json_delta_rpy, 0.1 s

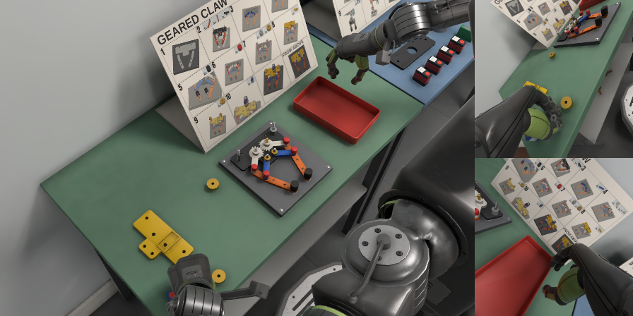R 419 -283 77, 0 0 -100, 96 26 0, 36, tips 15 21 124, 23 72 126, 7 72 125, -10 40 66, -21 39 60. L 284 321 16, -1 -1 -100, -87 50 1, 5, tips 16 -35 124, 23 -53 125, 5 -57 126, -10 -40 59, -21 -39 54. Base. Camera 16 492 915, 40 -40 -82, -70 -71 0

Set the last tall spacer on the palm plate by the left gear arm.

{"right": {"grip": 0.38}, "left": {"position": {"x": 3.6, "y": -5.9, "z": 9.7}, "rotation": {"roll": 0.0, "pitch": 0.0, "yaw": 0.2}, "grip": 0.00, "thumb": {"thumb_x": -1.1, "thumb_y": 2.5, "thumb_z": 1.3}, "index": {"index_x": 0.1, "index_y": -1.6, "index_z": 0.5}, "ring": {"ring_x": 0.1, "ring_y": -0.5, "ring_z": -1.1}}}
